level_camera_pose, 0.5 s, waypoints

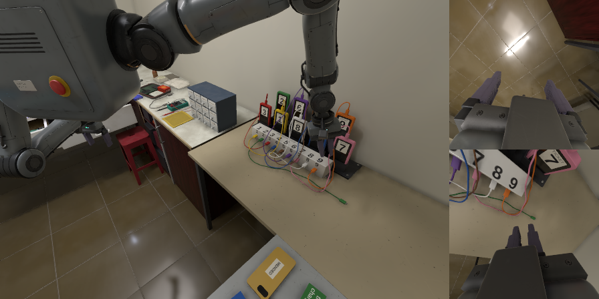R 341 487 578, 27 96 -10, 95 -29 -15, 18. L -662 587 840, 0 100 0, 98 0 -19, 94. Base. Camera 672, -3 62 78, 100 5 0
R585622395527596490595471485018 L334647460500600500598500481094 B500500500

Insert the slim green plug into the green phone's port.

R589632386529591470595474516018
